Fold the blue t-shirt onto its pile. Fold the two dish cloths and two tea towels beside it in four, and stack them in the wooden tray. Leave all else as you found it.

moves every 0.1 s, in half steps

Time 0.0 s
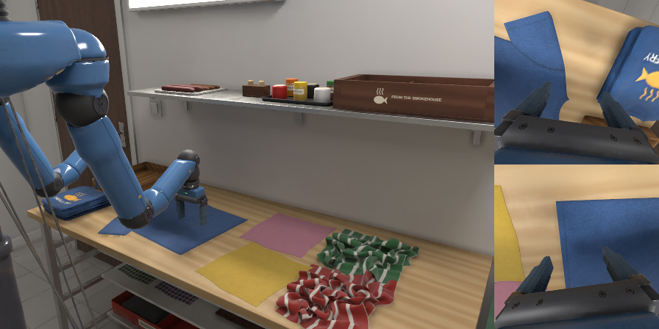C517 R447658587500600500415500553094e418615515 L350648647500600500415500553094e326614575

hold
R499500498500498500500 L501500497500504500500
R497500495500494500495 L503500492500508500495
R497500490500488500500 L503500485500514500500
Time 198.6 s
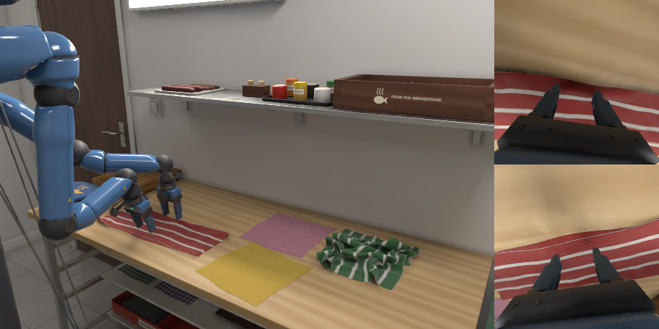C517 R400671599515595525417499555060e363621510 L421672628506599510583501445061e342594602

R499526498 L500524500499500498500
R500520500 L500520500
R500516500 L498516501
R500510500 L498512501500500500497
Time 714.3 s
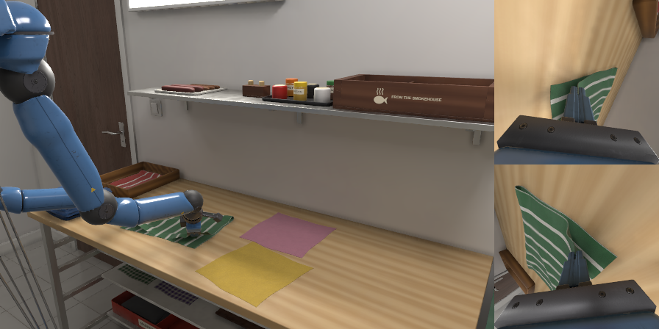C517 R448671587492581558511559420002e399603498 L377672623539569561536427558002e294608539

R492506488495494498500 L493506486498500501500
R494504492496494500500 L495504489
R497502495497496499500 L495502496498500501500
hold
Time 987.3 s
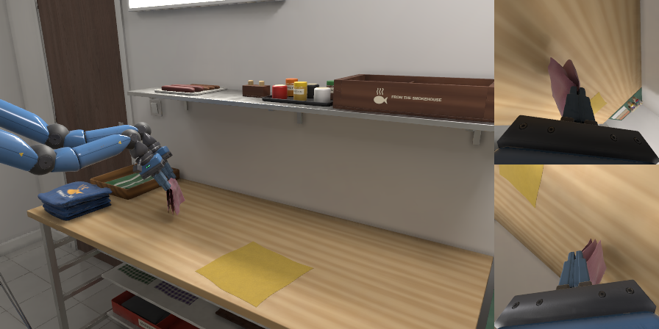C517 R421635611552585504415552498002e336586551 L421635640552583480585447500003e316584624

B480540463
B481537465
B483534468
B485531471
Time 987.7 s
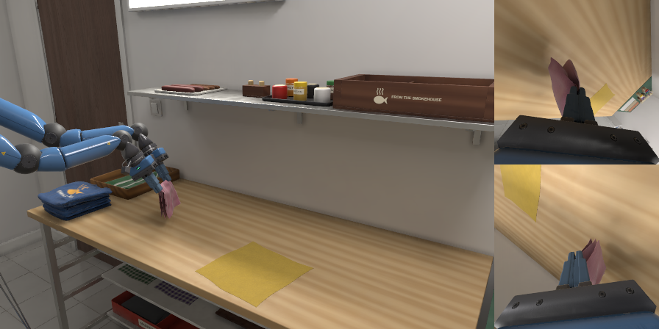C517 R415635606553585499415552506002e323586554 L418635634550583475585447492003e311584628

B486528474
B488524477
B490520481
B492516485
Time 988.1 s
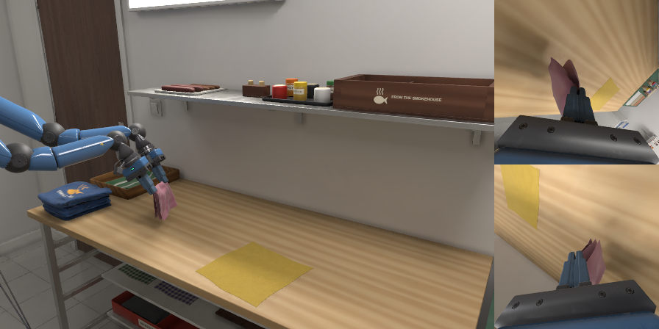C517 R410635602552585495416552513002e315586557 L415635629548583472584447486003e308584632

B494512489
B496508493
B498503496
B497502497
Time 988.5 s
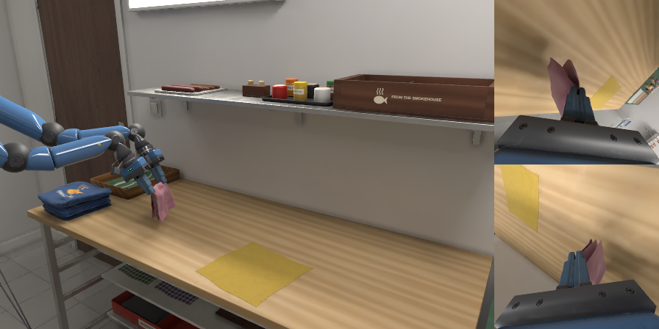C517 R408635600552585494416552515002e312586558 L414636628547583471583447484003e307584633

B493505495
B487511491
B480517486
B474522482
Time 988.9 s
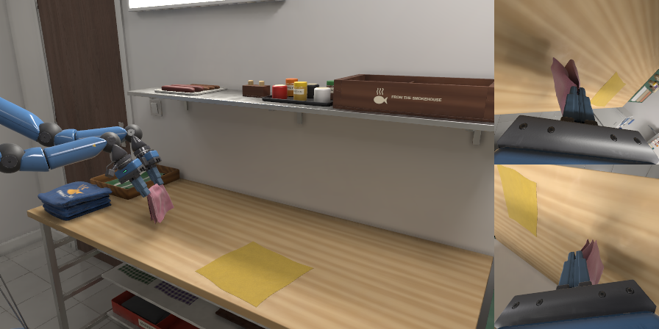C517 R403636598551585492416552518002e306586559 L409636625546584469583448481003e303584634

B469526478
B465529475
B463532472
B461533471
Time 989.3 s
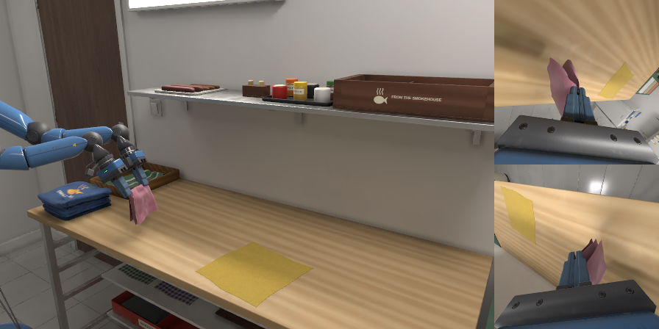C517 R386635594551585488418552524002e289586563 L395635621543583466581447474003e291584638

B459535470
B458536469
B459536469
B460534470
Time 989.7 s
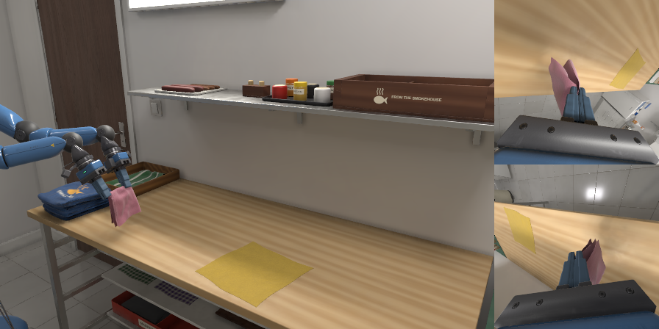C517 R370635592550585484421552531002e267586569 L381635618540583462579447468003e277584644

B462532472
B465529474
B470526477
B474522480
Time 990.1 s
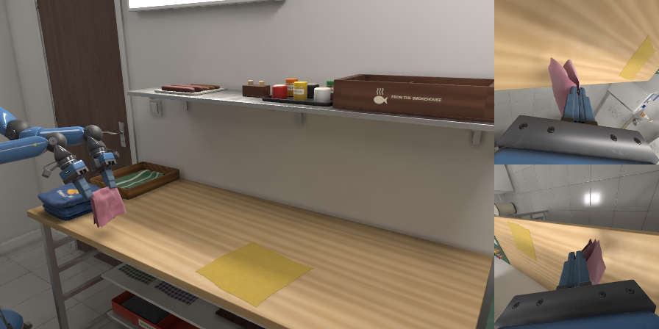C517 R354635591549585480423553537002e250586576 L367635615537583459576447461003e266584650

B479518484
B484513489
B491507494
B496503497
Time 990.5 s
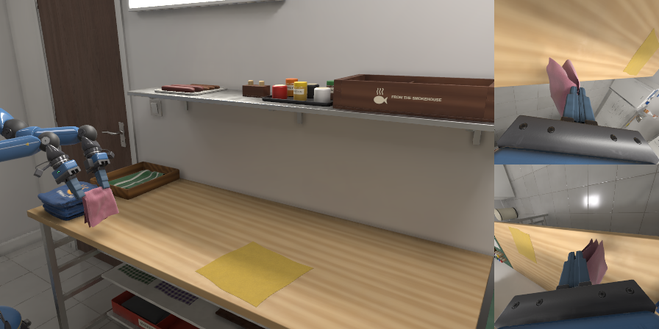C517 R346635591548585478425553540002e242586580 L360635615536583457574447459003e261584653

B498505498
B496513497
B493523495
B489532493
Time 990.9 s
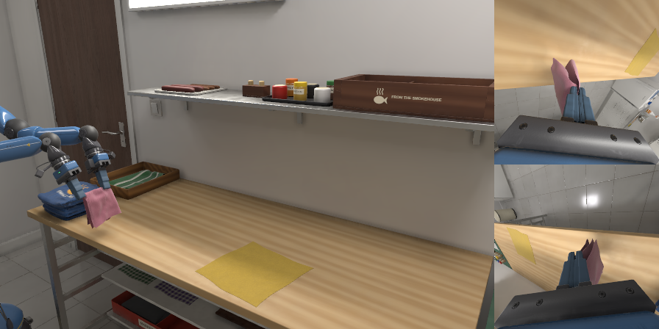C517 R346636594547585478425552541002e241586585 L360636618535584458574448457003e260584657

B486539492
B485543491
B485546490
B484547490
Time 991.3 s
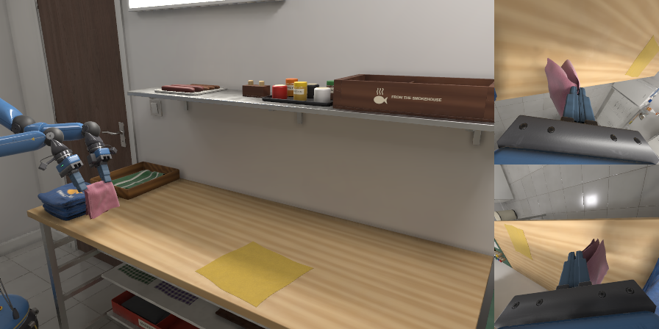C517 R340635611547585476427553543002e236586602 L355635635534583456572447456003e258584674

B485545490
B486543490
B487539491
B489533493
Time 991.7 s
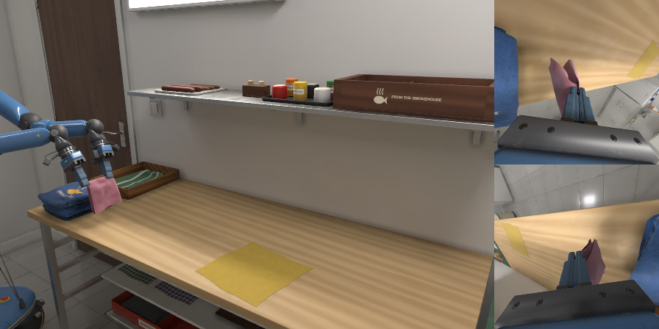C517 R337635625546585474428552545002e232586620 L353636648532583455571447454003e256584691

B491526494
B494518496
B497509498
B501504500
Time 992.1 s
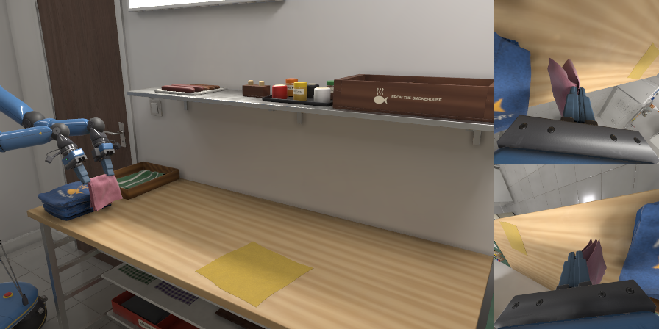C517 R336635631546585474428553546002e231586628 L352635654532583454571447453003e256584699

B504510500
B507521500
B510533500
B513543501
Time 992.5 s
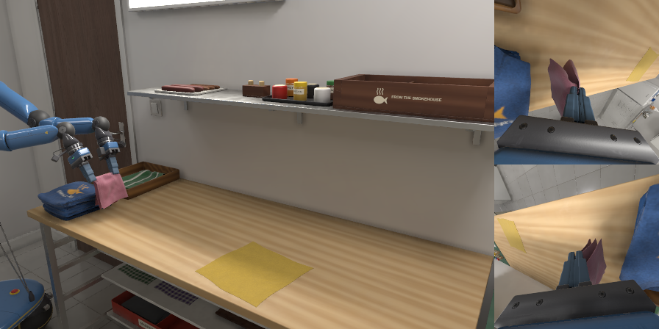C517 R341635638546585475428552546002e236586635 L357635661532584455570447452003e260584706

B516551501
B518556500
B519559500
B519560500
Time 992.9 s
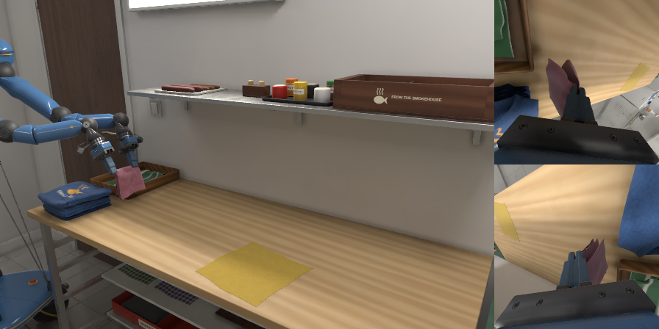C517 R354635660546585474428552546002e249586658 L370636683532583455571447453003e273584729

B519559500
B519558500
B518555500
B516549500
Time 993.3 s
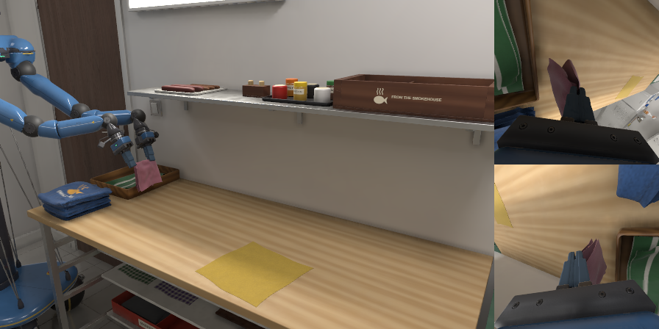C517 R370635686546585474428552546002e263586681 L385636709532583455571447453003e287584752

B513541500
B510533501
B507523500
B504512500
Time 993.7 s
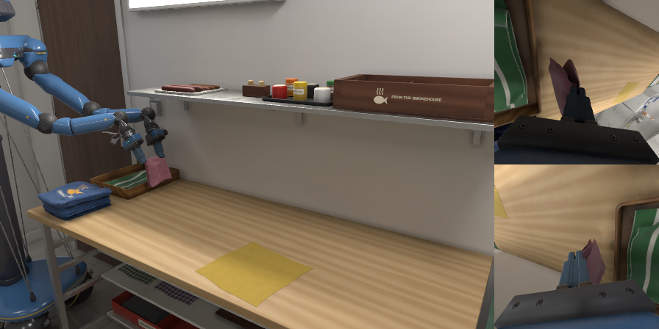C517 R377635698545585474428552546002e271585695 L393636722532583454571447453003e296584767

hold
hold
hold
hold
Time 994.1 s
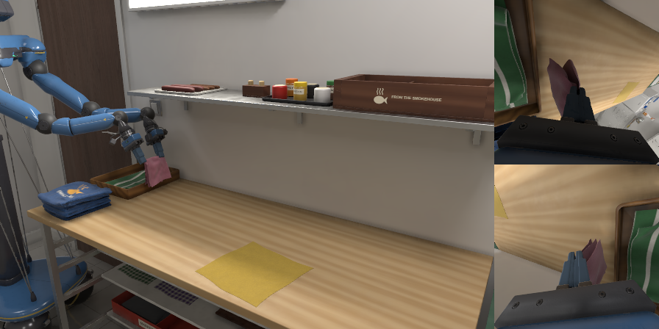C517 R376635697546585474428552546002e271586696 L392635720532583455571447453003e296584767

hold
hold
B500500500
hold
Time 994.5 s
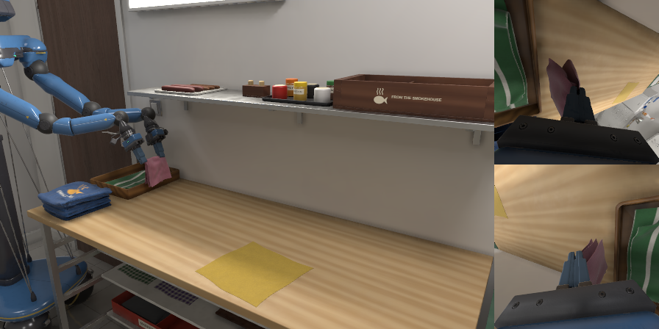C517 R377635698546585474428552546002e272586696 L392636721532583455571447453003e296584767

hold
hold
hold
hold
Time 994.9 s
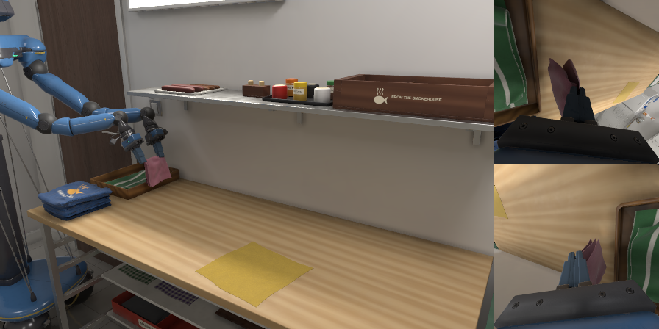C517 R376635697546585474428552546002e271586696 L392636721532583455571447453003e296584767

hold
hold
hold
hold
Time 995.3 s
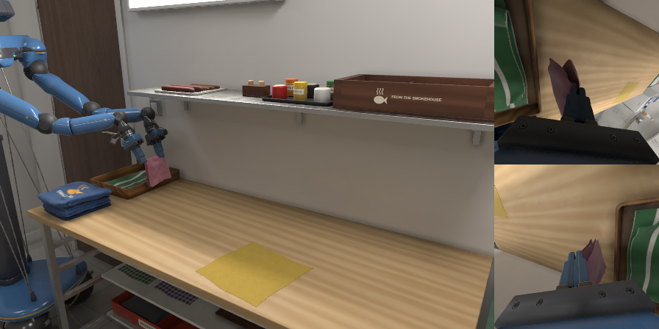C517 R377635698546585474428552546002e271586696 L392636721532583455571447453003e296584767

hold
hold
hold
R500504500 L500504500
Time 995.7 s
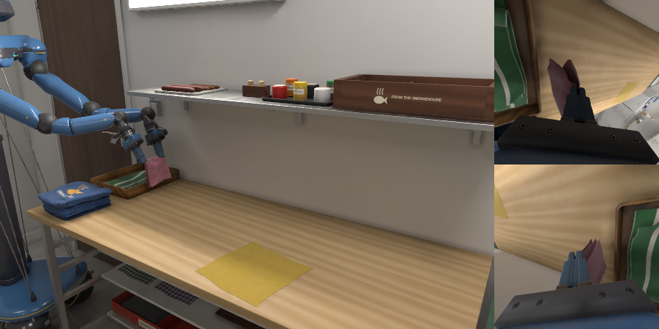C517 R377635698546585474428552546002e271586696 L392636721532583455571447453003e296584767

R500510502500500498500 L500510500500500498500
R498516502 L500516502
R497520505498502498500 L499520504498502498500
R497524507497502496500 L499522506497502496500
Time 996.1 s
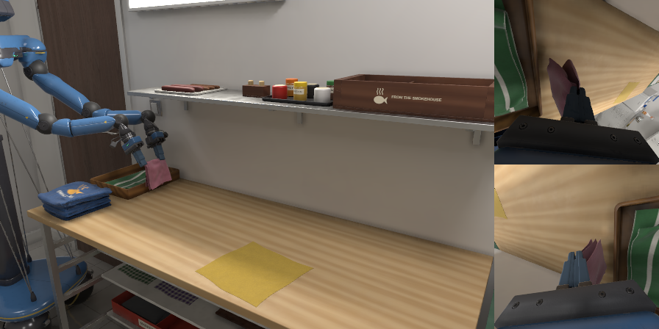C517 R376639698546584473429553546002e271586696 L392639721533583454570446453003e296585767

R497524508497502496500 L497524508497502494500
R495520509497500496500 L495520511
R492514511497500494500 L492516511497500496500
R484510514497500494500 L484510514497500494500
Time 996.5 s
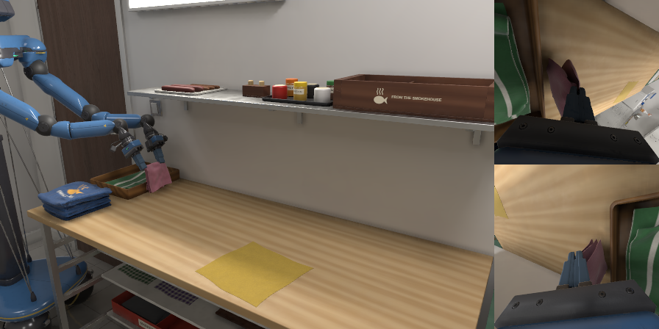C517 R375644701549582471431557545002e269588698 L391644724535580452568443454003e293588769

R476506519497500494500 L476506519497500494500
R467504525497500494500 L469504527497498494500
R462504530497500494500 L462504532497498494500
R458504532495500495500 L458504532499500492500
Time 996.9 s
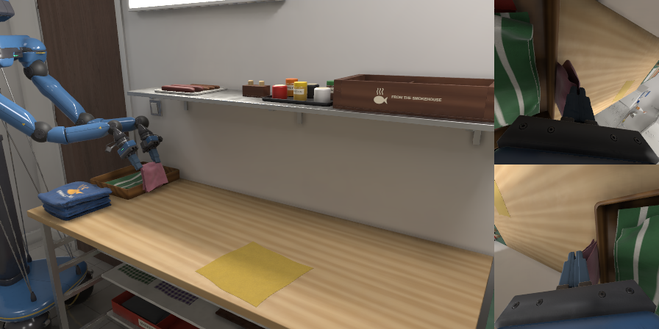C517 R368645707553579469434561543002e261596700 L384645730540578451565439456003e283600773

R456502532 L456504532499500494500
R456504530498502498500 L458504530499498496500
R459508526 L461506526
R463512521500500498500 L465512523
